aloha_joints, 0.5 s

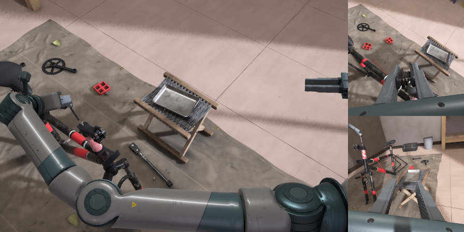R joints 25 23 -13 101 -94 66 -28, 649 -87 586, 33 91 -26, 85 -41 -33, 45. L joints 63 85 -49 51 115 -73 -33, 561 822 716, 66 -22 -71, -3 -96 27, 28. Torso joints 343. Camera -166 537 1596, 58 -7 -81, -11 -99 1
[1.094, 1.476, -0.852, 0.895, 2.013, -1.272, -0.581, 0.22, 0.439, 0.405, -0.227, 1.760, -1.644, 1.158, -0.492, 0.35, 0.343]

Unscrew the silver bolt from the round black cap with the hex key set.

[1.115, 1.436, -0.829, 0.797, 2.034, -1.347, -0.706, 0.00, 0.438, 0.405, -0.226, 1.761, -1.643, 1.158, -0.493, 0.35, 0.343]
